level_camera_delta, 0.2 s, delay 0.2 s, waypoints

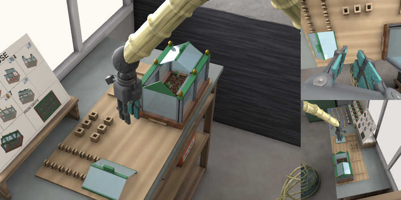R -80 987 1080, 1 100 1, 75 -1 66, 28. Camera 1188, 0 65 76, 100 1 0

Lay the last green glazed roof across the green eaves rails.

R437551382499459500500
